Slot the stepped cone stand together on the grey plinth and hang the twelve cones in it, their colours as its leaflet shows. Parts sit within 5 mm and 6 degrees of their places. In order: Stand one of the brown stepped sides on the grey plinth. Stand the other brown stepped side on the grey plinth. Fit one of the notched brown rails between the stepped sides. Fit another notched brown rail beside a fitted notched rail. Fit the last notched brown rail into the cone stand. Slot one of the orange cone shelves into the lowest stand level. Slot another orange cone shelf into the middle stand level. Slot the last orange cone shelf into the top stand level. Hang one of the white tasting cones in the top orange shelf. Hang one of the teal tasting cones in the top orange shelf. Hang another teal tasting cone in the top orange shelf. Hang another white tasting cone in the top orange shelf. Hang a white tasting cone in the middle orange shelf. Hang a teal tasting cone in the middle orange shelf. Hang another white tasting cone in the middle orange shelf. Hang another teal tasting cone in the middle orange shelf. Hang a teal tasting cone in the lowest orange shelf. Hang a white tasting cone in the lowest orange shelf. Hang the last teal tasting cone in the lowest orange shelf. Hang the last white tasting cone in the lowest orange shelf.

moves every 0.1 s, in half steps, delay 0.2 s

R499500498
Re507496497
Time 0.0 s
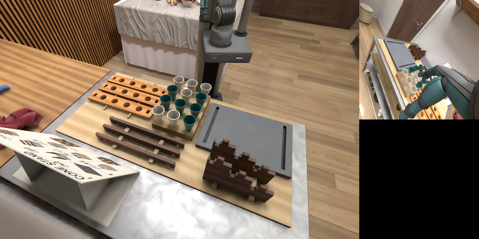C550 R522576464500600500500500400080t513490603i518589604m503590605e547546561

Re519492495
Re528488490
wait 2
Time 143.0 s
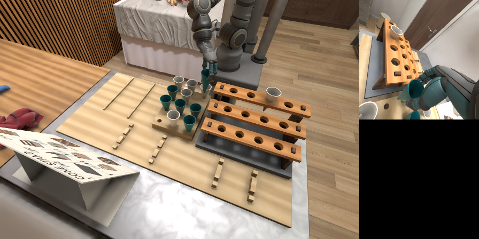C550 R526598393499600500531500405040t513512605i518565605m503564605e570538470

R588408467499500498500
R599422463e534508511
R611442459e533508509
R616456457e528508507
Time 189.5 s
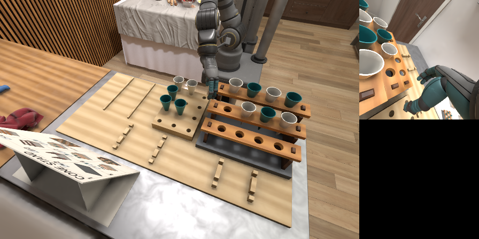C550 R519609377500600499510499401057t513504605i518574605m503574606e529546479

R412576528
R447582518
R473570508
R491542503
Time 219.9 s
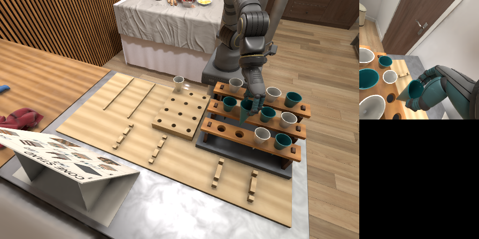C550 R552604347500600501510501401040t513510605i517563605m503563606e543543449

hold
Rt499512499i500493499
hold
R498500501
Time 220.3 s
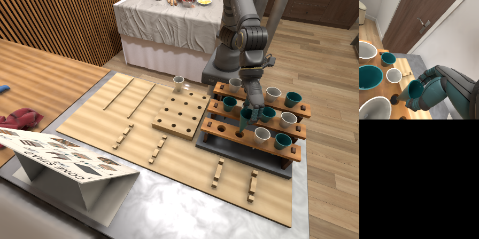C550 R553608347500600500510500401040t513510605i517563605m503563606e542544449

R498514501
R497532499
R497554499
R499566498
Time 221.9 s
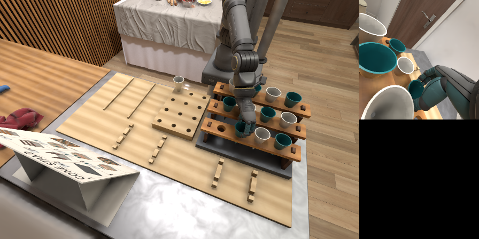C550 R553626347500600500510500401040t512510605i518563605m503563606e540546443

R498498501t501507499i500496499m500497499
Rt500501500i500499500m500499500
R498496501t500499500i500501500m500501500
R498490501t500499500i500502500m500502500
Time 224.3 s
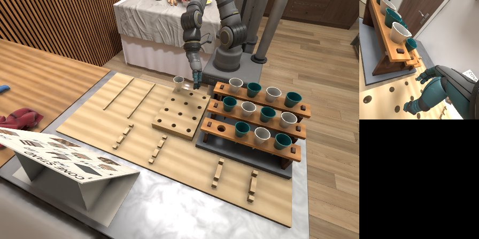C550 R511619404500600499510499401057t513504605i518574605m504575605e536551500

R437528583e502532546
R456532559e498524529
R474532533e497514514
hold
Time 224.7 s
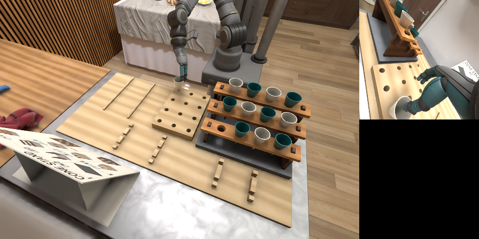C550 R499623421500600499510499401057t513504605i518574605m504575605e536557509

hold
hold
R499500498
hold
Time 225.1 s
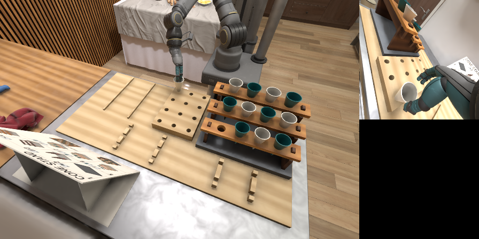C550 R497627423500600500510500401057t513504605i518574605m504575605e536558509

R499506498
R501520497
R503532497
R502536495
R500530496499502498500
hold
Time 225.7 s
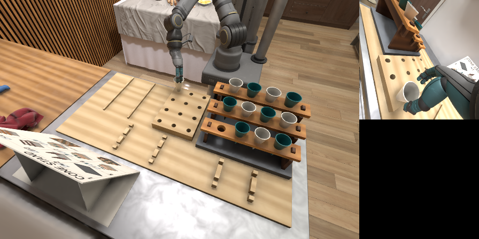C550 R498630423500600500510500401057t513504605i518574605m504575605e534558509

hold
hold
hold
R499502498t500504500i500495500m500495500
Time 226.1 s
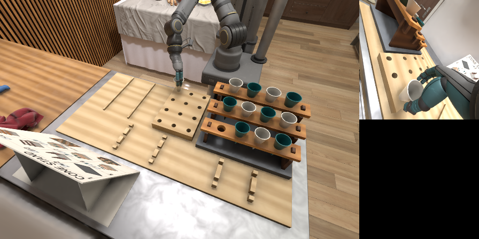C550 R498633423501600500510500400057t513504605i518574605m504575605e533559509

R499504498
Rt500504500i500495500m500495500
Rt500504500i500495500m500495500
Rt500504500i500495500m500495500
R499496498t500504500i500495500m500495500
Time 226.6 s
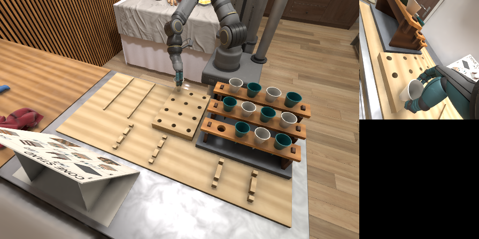C550 R498634423501600500510500400047t513508605i518568605m504569605e533559509

R499474498t500499500i500498500m500495500
R499444498i500501500m500495500
R502408493t500504500i500498500m499500500
R508386482t500510499i500495499
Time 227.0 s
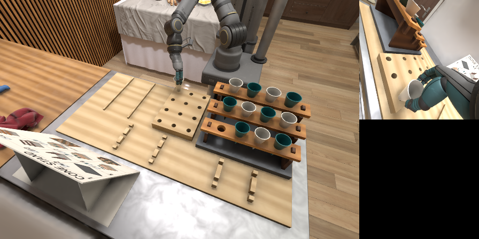C550 R498630423501600500510500400044t513508605i518565605m504564605e535558509

R521384460t500514499i500492499m500499500
R537398433t500512499m501497499
R551424408i500491499m501495499
R562448391t501511499
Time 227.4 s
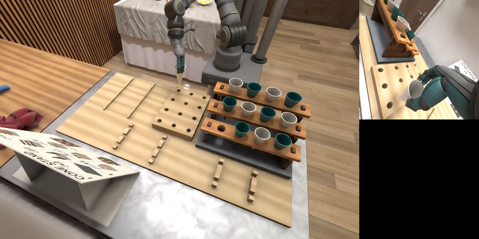C550 R501611417500600500509500400041t513512605i518565605m503565605e539554507

R567466383i499491499
R569474380e501456412
R568476379e509458405
R568478379e518462399
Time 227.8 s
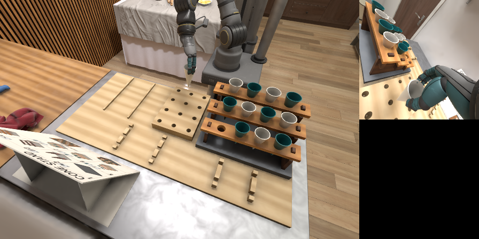C550 R512603398501600500510500400040t513511605i518564606m504564605e538547494

R568478379e525468397
R565480382
R558482393
R552482406
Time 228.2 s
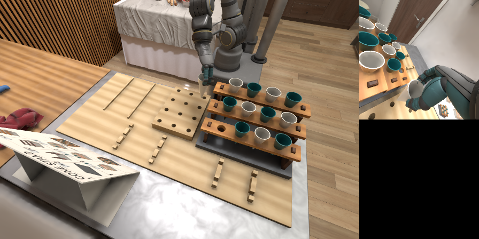C550 R524599377501600501510501400040t513511605i518564606m504564605e542540475

R547488414e500504432
R547514414e472514436
R545546419
R533564441
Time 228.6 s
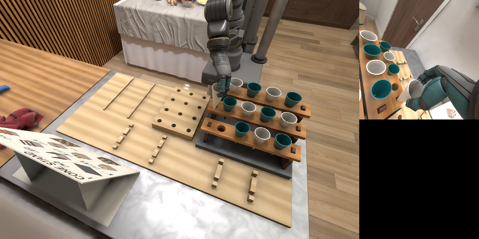C550 R533597361501600500509500400040t513511605i518564606m504564605e544540462

R520562467
R507540489
hold
hold
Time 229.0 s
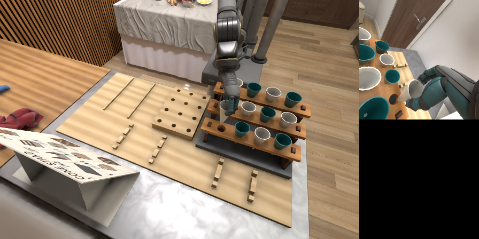C550 R537608353501600500509500400040t513511605i518564606m504564605e539543455

hold
R498504501
R500520500499498498500
R500540500499498496500
R500558500
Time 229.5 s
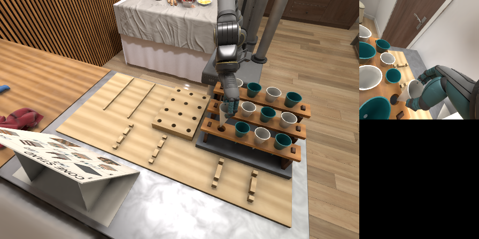C550 R537609353501600500510500400040t513511605i518564606m504564605e538543454

R498568501
R500564500
R500554500
R500540500
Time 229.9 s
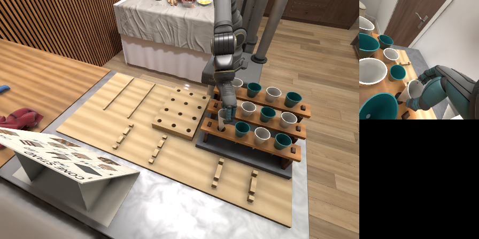C550 R537619353502600499510499401040t513511605i518564606m504564605e535545452

R498526501
R498514501
hold
hold
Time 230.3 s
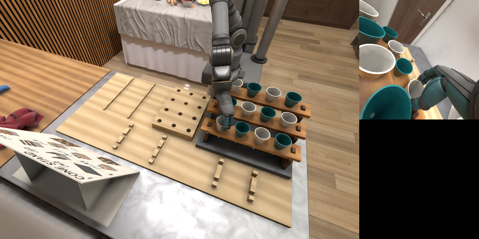C550 R537625353502600499510499401040t513511605i518564606m504564605e534546450

hold
R498500501t501506499i500496499m500498499
R498498501t499500500i500499500m500499500
R498496501t500499500i500501500m500501500
R498490501t500499500i500502500m500502500
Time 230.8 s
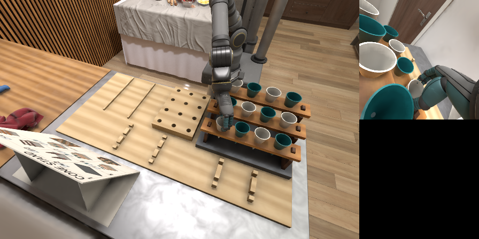C550 R537626353502600499510499401041t513511605i518564605m504564605e534546450

R500474500t500498500i500502500m500503500
R500452500t500498500i500503500m500503500
R500424500t500492500i500509500m500509500
R500402504t500490500i500511500m500511500
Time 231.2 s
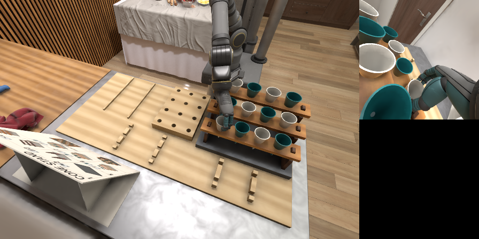C550 R537623353502600499510499401045t513508605i518567606m504567605e535545452

R503392520t500493500
R507394536t500498500
R509416546
R510446550502500499500e597474532
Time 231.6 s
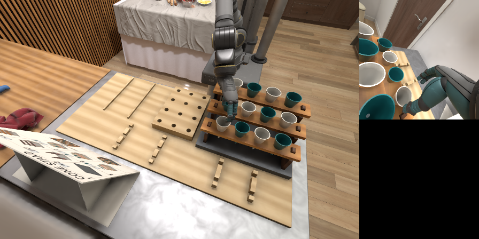C550 R538607355502600499510499401065t513500605i518577606m504577605e542541458

R507466548504500499500e643482506
R509468548e660494494
R512450555e652508501
R514440565e623518516
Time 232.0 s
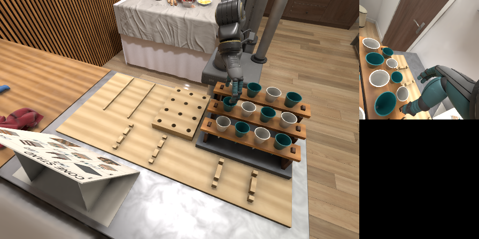C550 R539597364502600501510501401064t513501605i518578606m504578605e563538461

R511458558497500499500
R508486540
R503504518
hold
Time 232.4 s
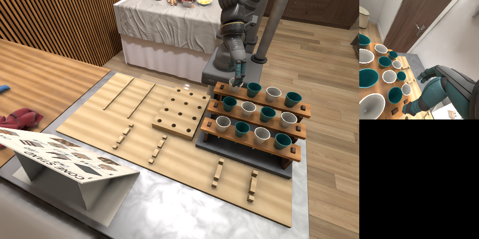C550 R542589374502600499510499401064t513501605i518578606m504578605e581540463

hold
hold
hold
hold
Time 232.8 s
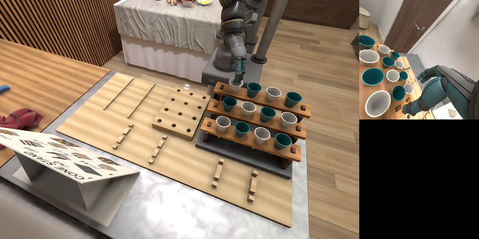C550 R542589375503600499510499401064t513501605i518578606m504578605e582541464

hold
hold
hold
hold
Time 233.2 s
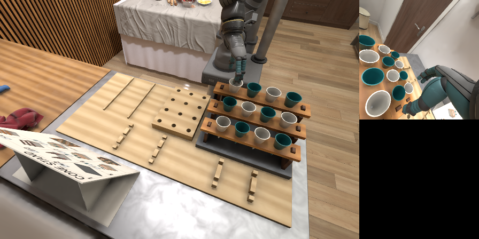C550 R542590375503600499510499401064t513501605i518578606m504578605e582541464

hold
hold
hold
hold
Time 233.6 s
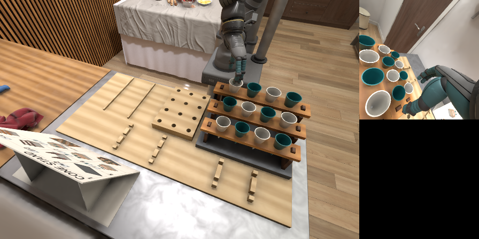C550 R542590375503600499510499401064t513501605i518578606m504578605e582541464

done
